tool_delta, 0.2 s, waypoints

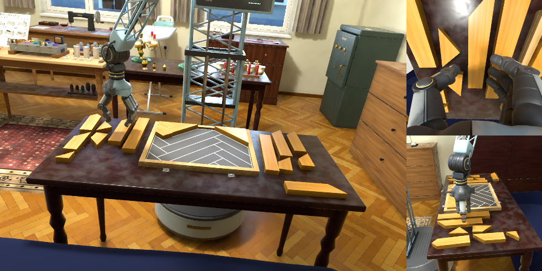R -320 534 1213, 0 100 -1, 100 0 -3, 63, tips 0 -44 176, 30 42 178, 0 42 178, -30 42 178. Camera 612, 4 43 90, 100 -8 0

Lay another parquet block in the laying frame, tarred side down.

R499500513500500500501t500500500i500500500m500500500r500500500
